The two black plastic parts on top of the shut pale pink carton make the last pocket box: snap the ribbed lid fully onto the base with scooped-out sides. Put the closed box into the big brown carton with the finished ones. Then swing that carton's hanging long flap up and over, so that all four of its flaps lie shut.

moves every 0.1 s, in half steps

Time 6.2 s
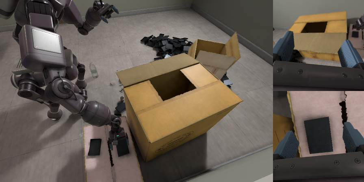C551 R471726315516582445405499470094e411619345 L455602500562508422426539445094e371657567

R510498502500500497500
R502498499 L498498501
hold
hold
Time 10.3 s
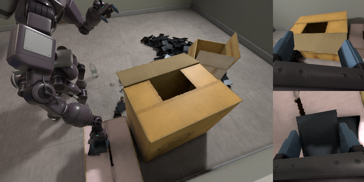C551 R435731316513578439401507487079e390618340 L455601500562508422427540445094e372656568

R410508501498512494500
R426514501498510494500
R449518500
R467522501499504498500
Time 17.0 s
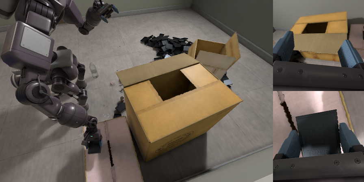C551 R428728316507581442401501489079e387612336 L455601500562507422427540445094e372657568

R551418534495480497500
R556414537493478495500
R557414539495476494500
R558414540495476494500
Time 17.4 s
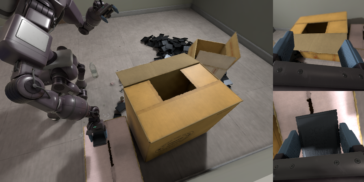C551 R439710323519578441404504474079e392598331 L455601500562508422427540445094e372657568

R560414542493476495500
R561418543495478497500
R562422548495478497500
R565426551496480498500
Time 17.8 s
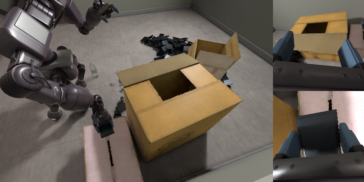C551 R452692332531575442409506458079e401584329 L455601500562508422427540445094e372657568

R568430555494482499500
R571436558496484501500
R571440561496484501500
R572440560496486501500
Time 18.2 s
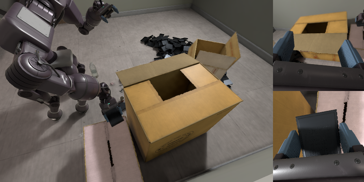C551 R466678344539573444415504447079e412575331 L455601500562508422427540445094e372657568

R571440561497486503500
R571438561497484503500
R572438560496484501500
R575446560497484503500
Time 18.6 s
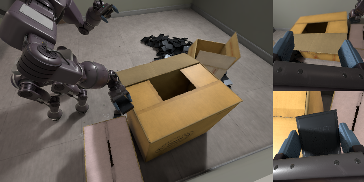C551 R481665357544572446422502438079e423569335 L455601500563508422427540445094e372657568

R576456559498484501500
R581468555500484503500
R584482553501484504500
R593496553503482503500 L500500500
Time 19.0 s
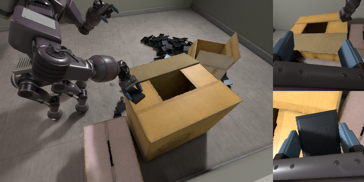C551 R498658369548573451429499429079e428576338 L455601500562508422427540445094e372657568

R594506552504480505500
R597510553504480505500
R597512553504482505500
R597516553504482505500
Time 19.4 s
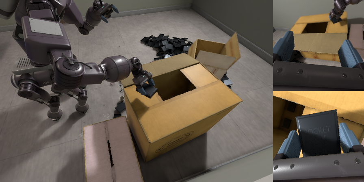C551 R519660380551576460440498420079e435592345 L455601500563508422427540445094e372657568

R596516551504480505500
R596514551504480505500
R596514551505480503500
R596516551505482503500
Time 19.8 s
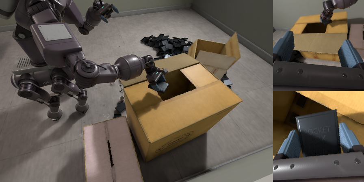C551 R539663391554579469452499412079e446603357 L455601500563508422427540445094e372657568

R594516549504482505500
R588520547504482505500
R577526541504484505500
R561538530503488503500
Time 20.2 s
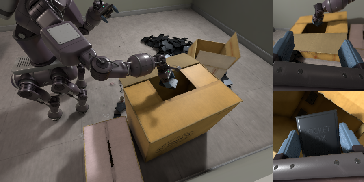C551 R557666402554581478464500407079e457609373 L455601500563508422427540445094e372657568

R543550521501492502500
R522562511
R510570502
R500576497500500500500
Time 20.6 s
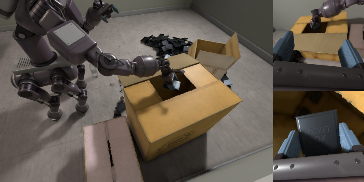C551 R564678405554582481467500406079e461614385 L455601500563508422427540445094e372657568

R499578498
R497576497
R499574498
R497566497
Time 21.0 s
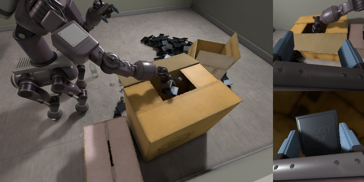C551 R564693405554582481468500405079e462620395 L455601500563508422427540445094e372657568

R497558500
R499544498
R498532501
R499516498
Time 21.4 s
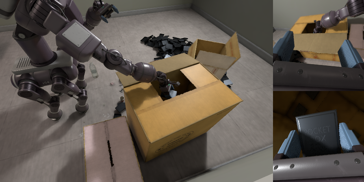C551 R564703405554582481468500405079e464622406 L455601500562508422427540445094e372657568

hold
hold
hold
R500502500
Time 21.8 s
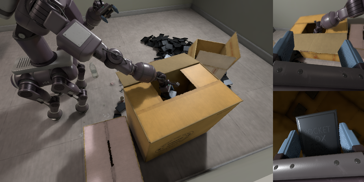C551 R564704405554582481468500405079e464622407 L455601500562508422427540445094e372657568

R500502500500500500515
hold
hold
hold
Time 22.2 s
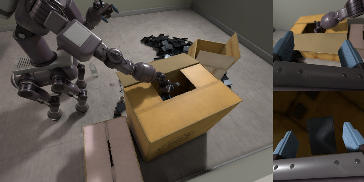C551 R564704405554582481468500405094e464622408 L455601500562508422427540445094e372657568

hold
hold
hold
hold
R500486500
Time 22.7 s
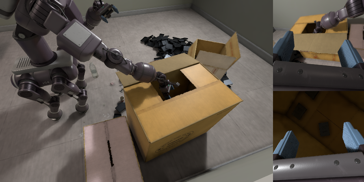C551 R564704405554582481468500405094e464622408 L455601500562508422427540445094e372657568

R500468500
R502448499
R501436502
R501422502
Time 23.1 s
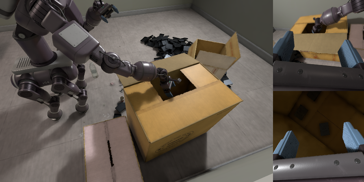C551 R564693405554582481467500405094e462620396 L455601500562508422427540445094e372657568

R500414500
R500408500
R494414502499498498500
R483426504496494495500
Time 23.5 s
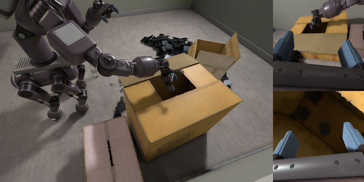C551 R563674405555581481468499405094e460614383 L455601500562508422427540445094e372657568

R468440505492490494500
R451454504487484490500
R438466507483480485500
R424480508480476482500
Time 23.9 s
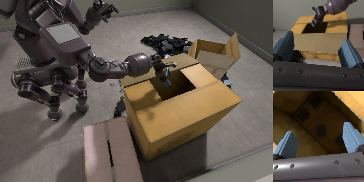C551 R552665406564574480479492402094e454609369 L455601500562508422427540445094e372657568

R418486510480474482500
R414488511479474481500
R415486513479474481500
R415488513478474482500
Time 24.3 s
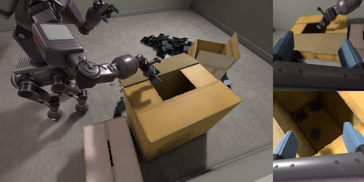C551 R533662408577562484496480402094e444604356 L455601500562508422427540445094e372657568

R414490511478474482500
R411494511479476481500
R408496511481476480500
R404498512479474478500
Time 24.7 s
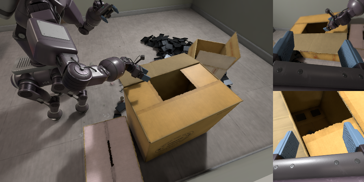C551 R514661411587548490509465407094e436600348 L455601500562508422427540445094e372657568

R400502510479474478500
R398504511482474478500
R395508511482474478500
R395508511481474477500
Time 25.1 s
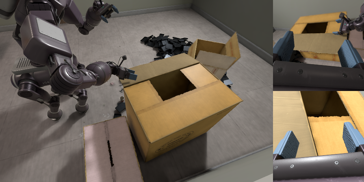C551 R492661413594533502519451415094e428598342 L455601500562508422427540445094e372657568

R394508512481476477500
R394508512481476477500
R396510512482474478500
R406522517482474478500
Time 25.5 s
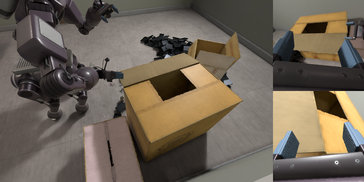C551 R470663415597518516524437426094e419600339 L455601500562508422427540445094e372657568

R418534523481474477500
R433552532481476477500
R447564536482476478500
R462572539482478481500
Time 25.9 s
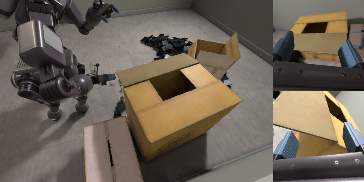C551 R457674422595506531524425439094e411612341 L455601500562508422427540445094e372657568

R475570536485482484500e490562532
R484556528487486487500
R489540522491490492500
R494522512
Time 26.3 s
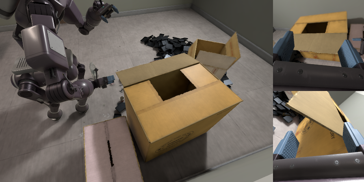C551 R453684428592500539523418448094e409622347 L455601500562508422427540445094e372657568

R498508504499498498500
hold
hold
R508496504
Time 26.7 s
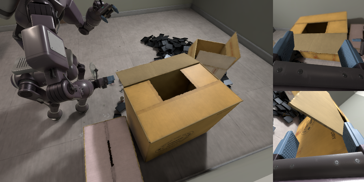C551 R453685428592500540523418448094e409623347 L455601500562508422427540445094e372657568

R518494509
R530490514497500500500
R537490517
R545492520
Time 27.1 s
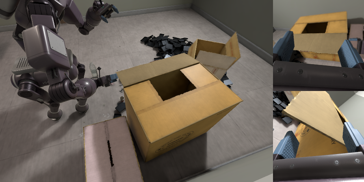C551 R460683431592500540522417449094e412623348 L455601500562508422427540445094e372657568

R548496520
R544496519504502502500e523506515
R538494515510502502500
R526492510519500508500
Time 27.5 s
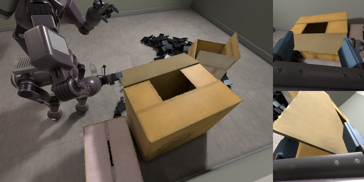C551 R469682435592500539523420445094e416624351 L455601500562508422427540445094e372657568

R517488505527500511500
R507484502531500513500
R504482502534500516500
R503478500535500515500
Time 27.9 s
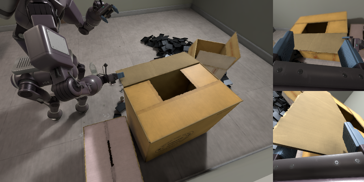C551 R470678435592501539531438428094e416623350 L455601500562508422427540445094e372657568

R503472500537500514500
R502470499535500515500e507482489
R502466499535500515500e508478488
R502464496535500515500e507476487
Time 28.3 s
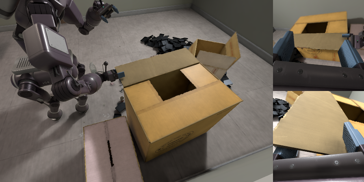C551 R470672435592500539536461415094e417620348 L455601500562508422427540445094e372657568

R502460493537500514500
R504460492535500515500
R504458489535500515500
R507458487535500515500
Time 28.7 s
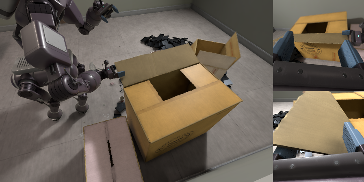C551 R471664432592500539539489409094e418614344 L455601500562508422427540445094e372657568

R507462484535500515500
R508462481537500514500
R509464480537500514500
R511466476535500515500e511454486
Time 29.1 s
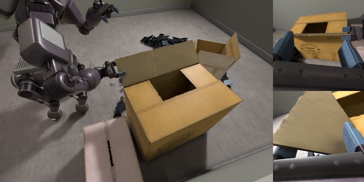C551 R473656428592500540539517410094e419606341 L455601500562508422427540445094e372657568

R513468474535500515500e513452487
R513470471535500515500e510452487
R512472470535500515500e508452488
R513474469537500514500
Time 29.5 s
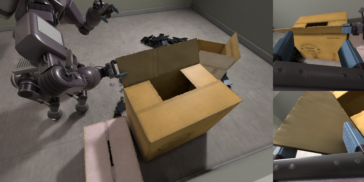C551 R476650422592501540536543417094e421595338 L455601500562508422427540445094e372657568

R515476467537500514500
R515480465535502515500
R515482465535502515500
R517484463535500515500
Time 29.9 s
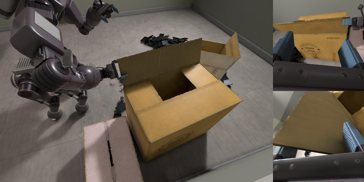C551 R479646415592500539529567432094e422586336 L455601500562508422427540445094e372657568

R518488462537500514500
R518490462535500515500
R517494460537500517500
R517496460537500517500
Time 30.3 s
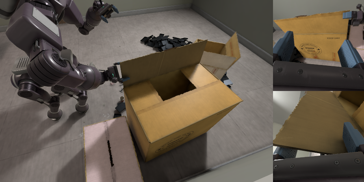C551 R482644407592500540521585452094e424577336 L455601500562508422427540445094e372657568

R517500460535500515500
R517504460535500515500
R515506462534502516500
R514508463532502520500
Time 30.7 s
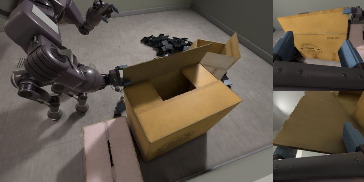C551 R486645399592501540510596474094e425572336 L455601500562508422427540445094e372657568

R511510463527502524500
R508512462521502529500
R504512463514504533500
R501514463506504536500
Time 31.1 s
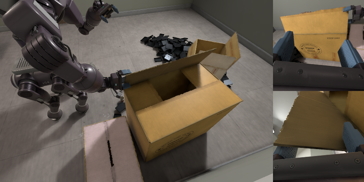C551 R487648391591516539488599488094e429564338 L455601500562508422427540445094e372657568

R499516464499504537500
R500518462495502538500
R498520460489502537500
R500526456486502537500
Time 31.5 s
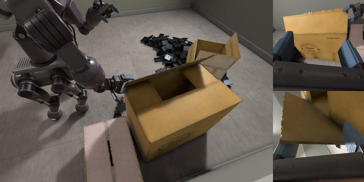C551 R487652382584542536462591483094e436550345 L455601500562508422427540445094e372657568

R502532455485502535500e514468520
R504544451487500534500
R507554448487500531500
R508564452489502527500
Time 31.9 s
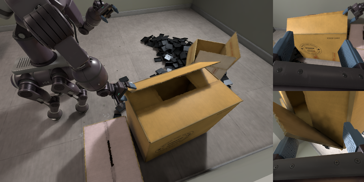C551 R488662372571563531442577475094e437547346 L455601500562508422427540445094e371656568

R508564460491502520500
R507558471494500512500
R507552477496500508500
R506546485
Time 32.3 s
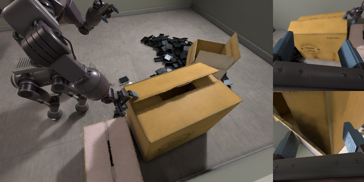C551 R489674367565571528435571472094e431559340 L455601500562508422427540445094e372656568

R504542489e479552486
R502536493
R501526494
R500512497
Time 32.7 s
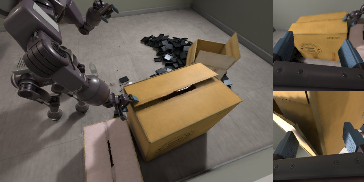C551 R489681365565571528435571472094e427568337 L455601500562508422427540445094e372657568

hold
R500500500
hold
hold
hold
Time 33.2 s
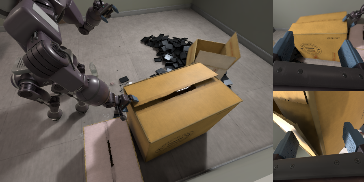C551 R489681365565571528435571472094e426569337 L455601500562508422427540445094e372657568

R500502500
R500504500
R500506500
R502508499
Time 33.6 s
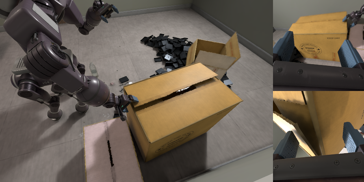C551 R489682365565570528435571472094e426570337 L455601500562508422427540445094e372657568

R500508500
R500508500
R500508500
R499510498
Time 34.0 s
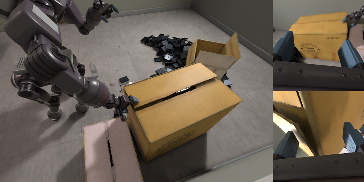C551 R490683365565570528435571472094e425572336 L455601500562508422427540445094e372657568

R499510498
R500508500
R500506500
R500508500
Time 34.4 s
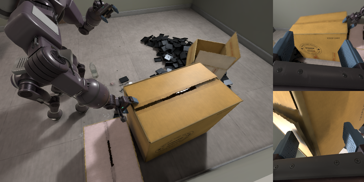C551 R489685365565570528435571472094e424574336 L455601500562508422427540445094e372657568

R500508500
R500508500
R500508500
R500508500
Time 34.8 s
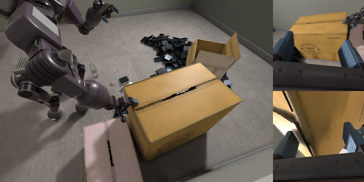C551 R489687365565570528435571472094e424576336 L455601500562508422427540445094e372657568

R500508500
R500508500
hold
R499506498
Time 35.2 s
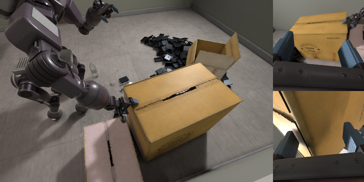C551 R490687365566570528436572472094e423578335 L455601500562508422427540445094e372657568

R500500500
hold
hold
hold
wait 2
